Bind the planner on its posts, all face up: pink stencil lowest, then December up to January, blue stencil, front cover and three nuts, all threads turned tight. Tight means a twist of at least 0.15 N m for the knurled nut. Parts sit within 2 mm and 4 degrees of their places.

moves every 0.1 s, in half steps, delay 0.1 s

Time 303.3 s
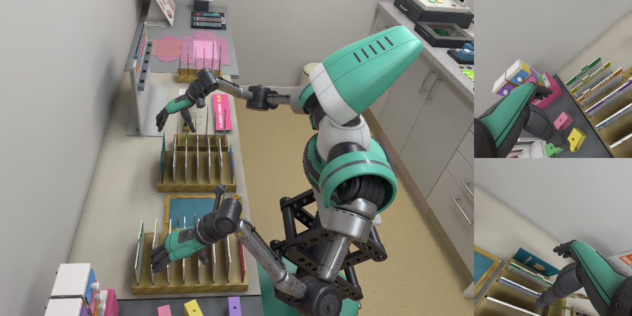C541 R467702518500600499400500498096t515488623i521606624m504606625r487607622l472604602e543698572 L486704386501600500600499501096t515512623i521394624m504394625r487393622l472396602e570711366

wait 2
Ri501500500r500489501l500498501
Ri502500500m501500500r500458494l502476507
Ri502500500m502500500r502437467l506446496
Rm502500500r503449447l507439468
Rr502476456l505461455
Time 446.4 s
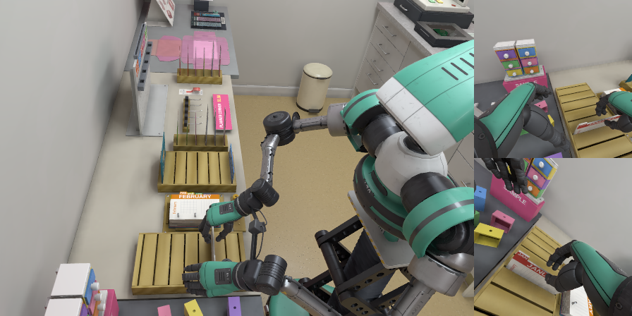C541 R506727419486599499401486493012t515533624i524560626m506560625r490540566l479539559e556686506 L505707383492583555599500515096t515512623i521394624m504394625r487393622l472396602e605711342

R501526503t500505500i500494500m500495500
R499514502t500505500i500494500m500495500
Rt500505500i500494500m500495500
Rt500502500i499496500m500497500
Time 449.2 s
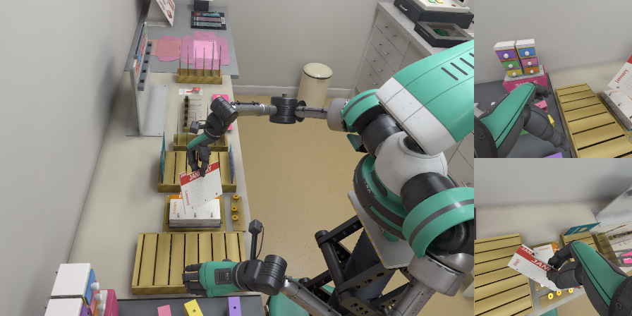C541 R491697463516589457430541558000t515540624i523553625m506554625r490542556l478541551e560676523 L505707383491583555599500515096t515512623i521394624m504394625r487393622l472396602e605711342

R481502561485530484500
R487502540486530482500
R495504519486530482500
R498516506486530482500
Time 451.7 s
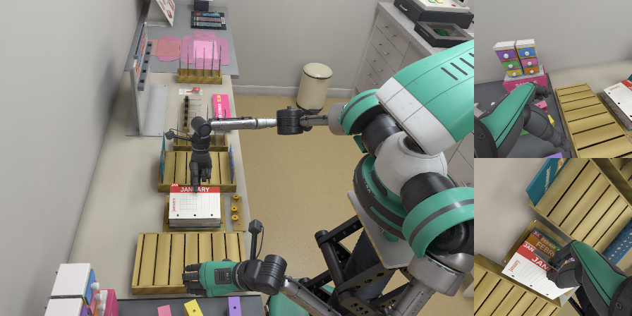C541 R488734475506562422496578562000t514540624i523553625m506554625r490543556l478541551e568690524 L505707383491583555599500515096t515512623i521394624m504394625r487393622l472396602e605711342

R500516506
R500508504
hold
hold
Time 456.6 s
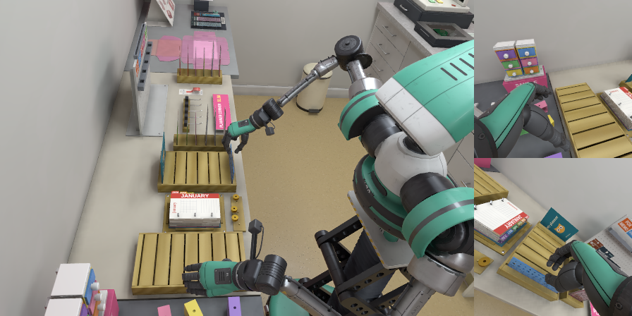C541 R519727523486599498401486492013t515533624i524561626m506560625r490541566l479539560e615636556 L505707383492583555599500515096t515512623i521394624m504394625r487393622l472396602e605711342

hold
R500510500
R500522500
R500536500
R499542502t500503500i500496500m500497500
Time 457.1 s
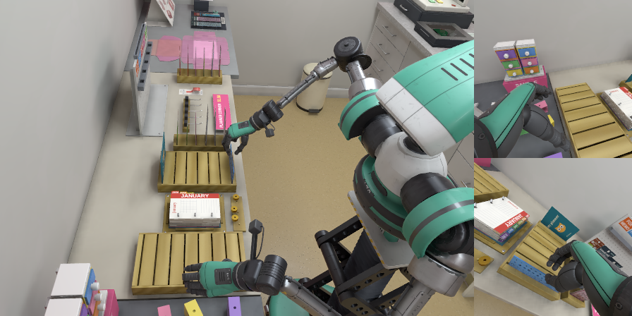C541 R519730523486599498401486492013t515533624i524561626m506560626r490541566l479539560e614639557 L505707383491583555599500515096t515512623i521394624m504394625r487393622l472396602e605711342

R499538502t500505500i500494500m500495500
R500528500t500505500i500494500m500495500
R500514500t500505500i500493500m500494500
Rt500505500m500495500
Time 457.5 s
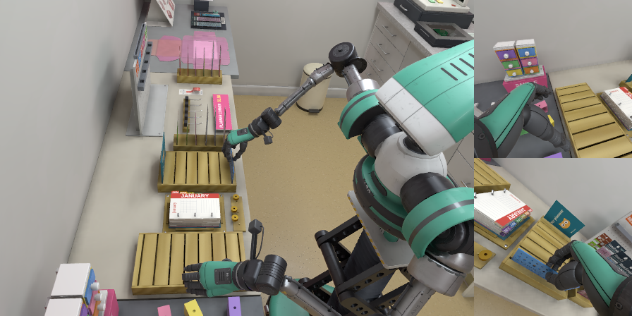C541 R519738524486599498401486492003t515537625i524555626m506556626r490541566l479539560e612644557 L505707383492583555599500515096t515512623i521394624m504394625r487393622l472396602e605711342

Rt500505500i500496499m500496500
Rt500505498i499496498m500498498
Rt501511495i498493497m500496496r500500498l500500498
Rt502517492i497491496m500493495r500500497l501500497
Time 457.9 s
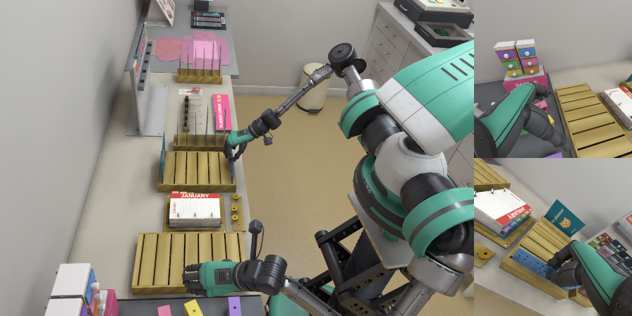C541 R519738523486599498401486492000t515539625i524552626m506553626r490541566l479539560e612644557 L505707383491583555599500515096t515512623i521394624m504394625r487393622l472396602e605711342

R500496500t502517493
R500490500r500500497l501501497
R500474500i498491497r500500497
R500454500l500500498
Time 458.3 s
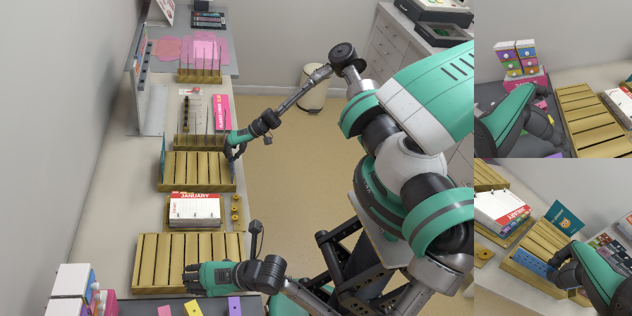C541 R519736523486599498401486492000t515540624i523552626m507553625r490541562l479540556e613642557 L505707383492583555599500515096t515512623i521394624m504394625r487393622l472396602e605711342

R502432501500502500500r500500497l500500498
R502416501499504497500
R499410502495512492500r500501497l500501498e519440484
R498412499490520488500e513444482
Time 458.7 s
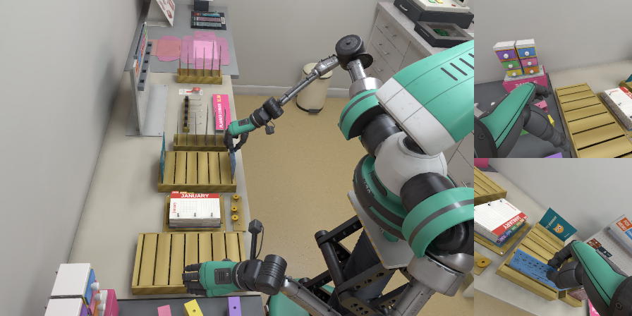C541 R519721524487599498401487495000t515540624i524552626m507553625r491540559l479540554e617630555 L505707383491583555599500515096t515512623i521394624m504394625r487393622l472396602e605711342

R494422493487526484500
R489438485484528481500r499501498l500501499
R479462466484530481500
R469482447484530481500
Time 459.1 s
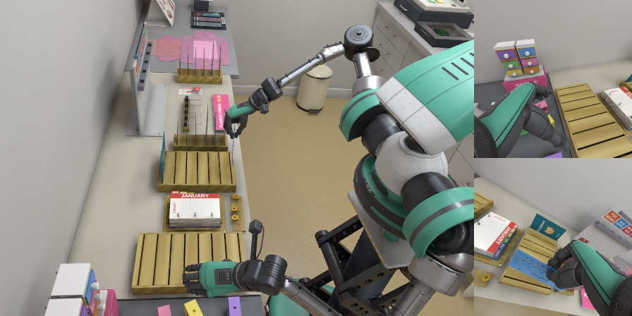C541 R518705521498599489401500516000t515540624i524552626m507553625r490542557l478541552e615627553 L505707383491583555599500515096t515512623i521394624m504394625r487393622l472396602e605711342

R464494437486528482500
R461498434487526484500
R464500442488526487500
R471500453488524487500e429670477
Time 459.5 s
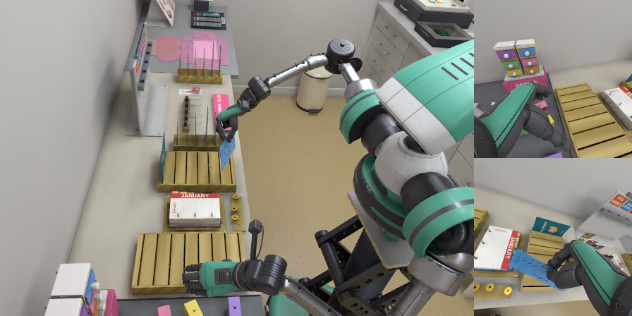C541 R510704507508597477408516535000t515540624i524552626m507553625r490542556l478541552e600654556 L505707383491583555599500515096t515512623i521394624m504394625r487393622l472396602e605711342

R473500453490520488500e431632461
R468500443490522488500e424592447
R462500432487526484500e417566436
R460500425486530482500e416550429
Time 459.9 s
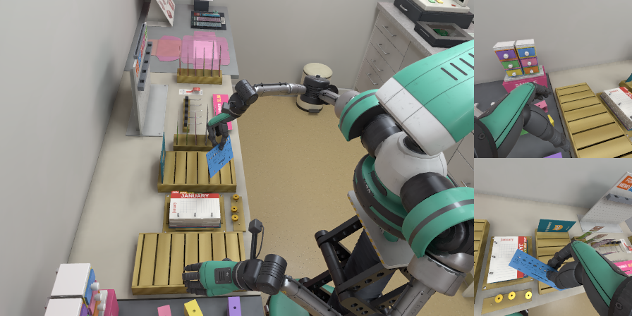C541 R503704496513593466418529549000t515540624i524552626m507553625r490542556l478541552e583677545 L505707383491583555599500515096t515512623i521394624m504394625r487393622l472396602e605711342

R458502424486530482500
R460502425486530482500
R459500427485530484500
R463502435485530484500
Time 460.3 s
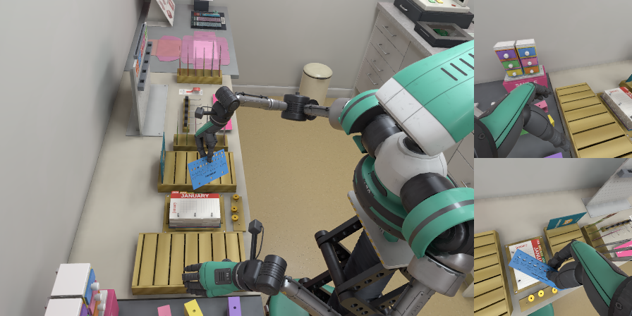C541 R494704478517586452436546561000t515540624i524552626m507553625r490542556l478541552e567683529 L505707383491583555599500515096t515512623i521394624m504394625r487393622l472396602e605711342

R470502444485530484500e459498444
R480512462485530484500e477492470
R489524483485530484500t503516494r500501500l500500499e492498488
R497540497483530483500e504514495
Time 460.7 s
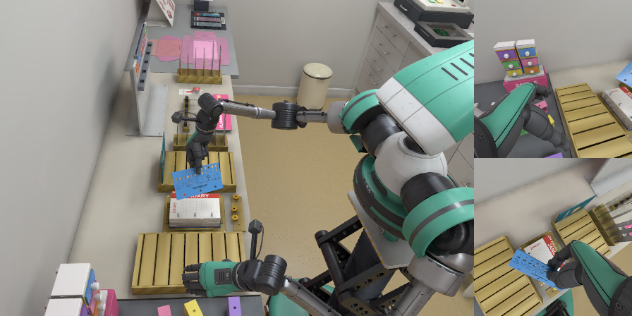C541 R488706467515578439458561567000t515540624i524552626m507553625r490542556l478541552e561683520 L505707383491583555599500515096t515512623i521394624m504394625r487393622l472396602e605711342

R501554503484530481500e511524498
R502562505484532481500
R501562503485530484500
R501550503488524487500
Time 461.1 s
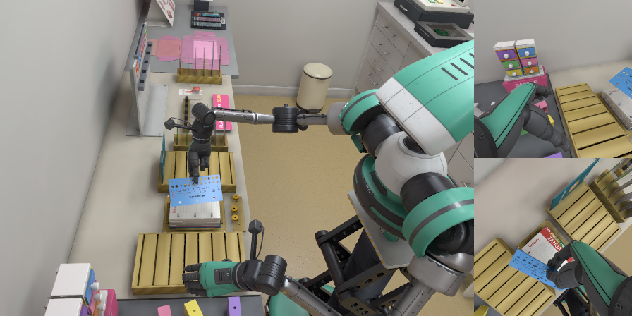C541 R488717467510568427483573566000t515540624i524552626m507553625r490543556l478541551e564688520 L505707383492583555599500515096t515512623i521394624m504394625r487393622l472396602e605711342

R502532501491518490500
R502516501496510494500
hold
hold
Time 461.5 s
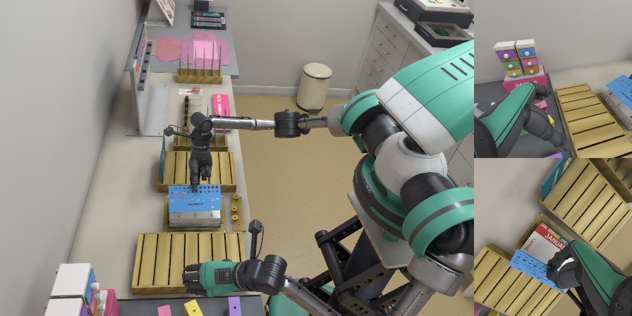C541 R488723467506563423495578563000t515540624i524552626m507553625r490543556l478541551e565690519 L505707383491583555599500515096t515512623i521394624m504394625r487393622l472396602e605711342

R502508501500500500500
R501520503500502500500
R502538507500506500500
R503550510500506500500
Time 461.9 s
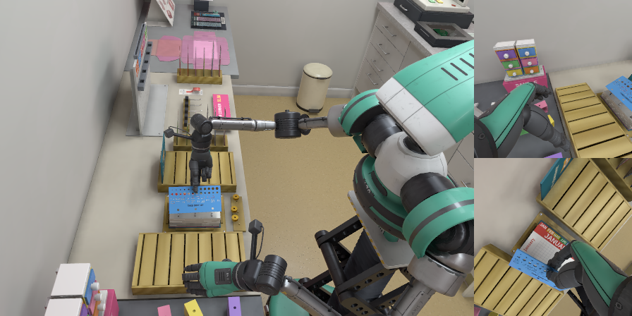C541 R488727467505563422496578563000t515540624i524552626m507553625r490543556l478541551e566692520 L505707383491583555599500515096t515512623i521394624m504394625r487393622l472396602e605711342

R504548512500504500500
R502536511500504500500
R502520507
R499506502
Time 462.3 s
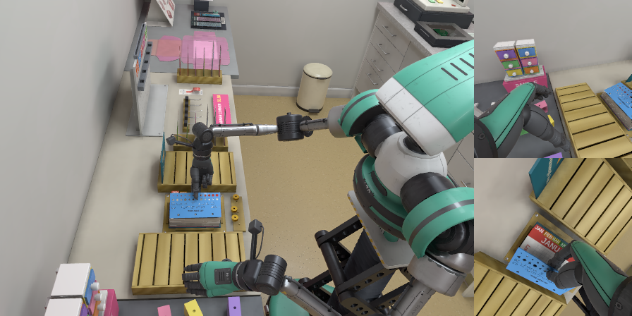C541 R489736470502563422499578563000t515540624i524552626m507553625r490543556l478541551e569694520 L505707383492583555599500515096t515512623i521394624m504394625r487393622l472396602e605711342

hold
hold
R502500505500502500500
R502500511500504500500
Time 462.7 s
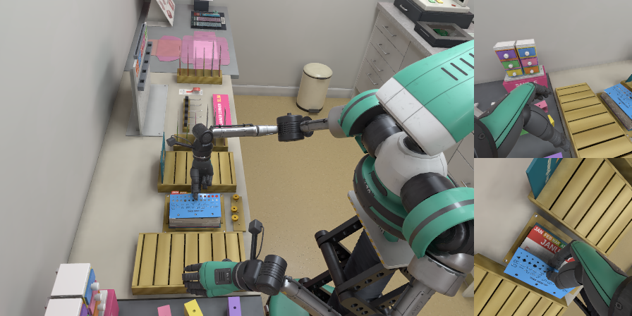C541 R489736470502563422499578563000t515540624i524552626m507553625r490543556l478541551e569695520 L505707383491583555599500515096t515512623i521394624m504394625r487393622l472396602e605711342

R500500511
R500500506
R500504504
R500508504
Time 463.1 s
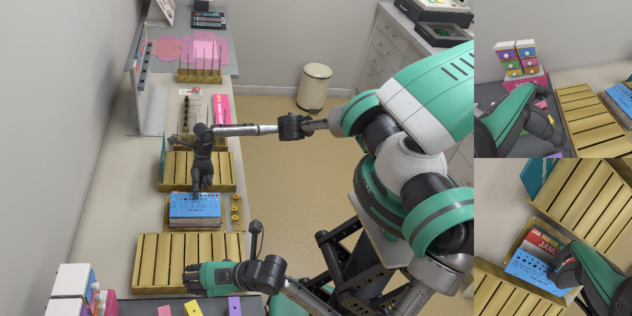C541 R489737471501563422500578563000t515540624i524552626m507553625r490543556l478541551e569695521 L505707383491583555599500515096t515512623i521394624m504394625r487393622l472396602e605711342

hold
R499502502t504517494i498492497
hold
hold
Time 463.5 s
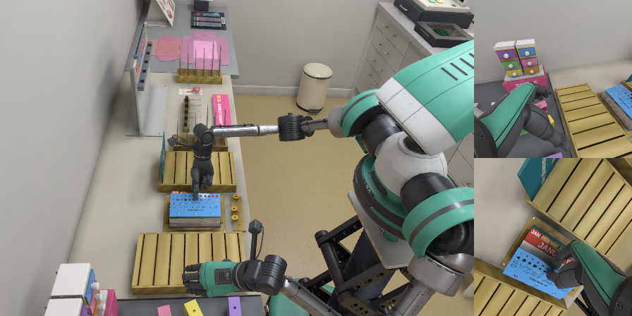C541 R489738472501563422500578563000t516540624i524552626m507553625r490543556l478541551e570695521 L505707383491583555599500515096t515512623i521394624m504394625r487393622l472396602e605711342

R500498500t502513496i498494498m499495498
Rt501504498i499498499m499498499
R500498500502500501500t500499500i500500499m500500499
R500498500506500500500t500498500i500501500m500501500
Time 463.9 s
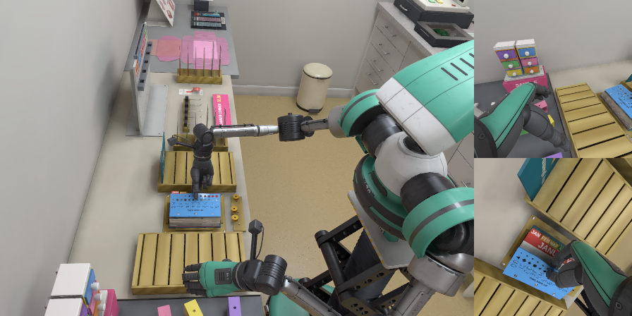C541 R489738472501563422500578563000t515539624i524553626m507554625r490543556l478541551e569695521 L505707383492583555599500515096t515512623i521394624m504394625r487393622l472396602e605711342

R500496506519500501500t500498500i500502500m501502500
R499492513531500503500t500498500i500502500m500502500
R500492517536494507500t500495500i500506500m500505500r500499501l500499501
R499490519533488508500t500495500i500507500m500505500r500498504
